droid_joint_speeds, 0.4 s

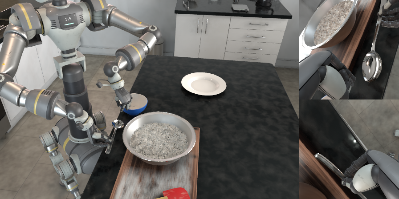R joints 61 38 -86 85 -116 38 -2, 617 -85 74, 61 73 -30, -10 -30 -95, 0, tips 13 34 103, 17 43 105, 5 43 105, -11 42 103, -23 40 92. L joints 76 31 -99 108 -132 81 -84, 484 55 105, -20 -3 -98, -96 -21 20, 0, tips 18 -37 68, 14 -41 105, 5 -37 62, -9 -34 55, -19 -33 50. Torso joints 382. Camera 1394 -444 879, -66 48 -57, 59 81 0

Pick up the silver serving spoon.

[0.14, 0.19, 0.10, 0.31, -0.02, 0.03, 0.28, 1.00, 0.001, 0.000, 0.003, 0.000, 0.000, 0.000, 0.000, -0.001, -0.002, 0.000, 0.000, 0.000, 0.000, 0.000, 0.000, 0.11, 0.33, 0.12, -0.51, 1.12, -0.14, -1.41, 1.00, 0.000, 0.000, 0.000, 0.000, 0.000, 0.000, 0.000, 0.000, 0.000, 0.000, 0.000, 0.000, 0.000, 0.000, 0.000, 0.002]
